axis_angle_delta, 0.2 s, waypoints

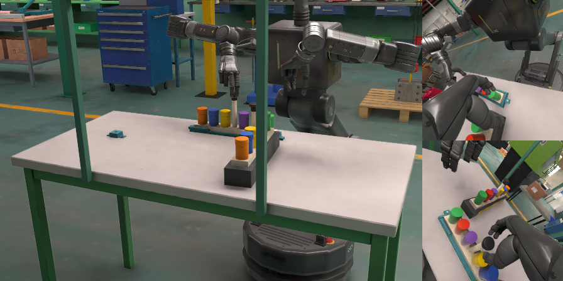R 399 -92 166, 0 0 -100, 80 60 0, 40, tips 15 18 124, 23 73 126, 5 73 125, -10 42 57, -22 41 52. L 375 159 202, 0 0 -100, 50 87 0, 60, tips 15 -9 125, 24 -84 125, 6 -84 125, -10 -40 66, -22 -39 59. Base. Camera 1934 920 632, -76 -56 -34, -58 81 -3

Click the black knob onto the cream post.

right position: -0.1 -0.9 1.8; gripper: 6.0; thumb: 0.0 -0.9 0.0; index: 0.0 1.1 0.0; middle: 0.1 1.2 0.0; ring: 0.0 -0.1 0.4; little: 0.0 -0.1 0.3
left position: 0.0 0.0 0.0; rotation: -0.97 0.21 0.13 0.1; gripper: 6.0; thumb: 0.0 0.0 0.0; index: 0.0 0.0 0.0; middle: 0.0 0.0 0.0; ring: 0.0 0.0 -0.1; little: 0.1 0.0 0.0
base: 0.0 0.0 0.0
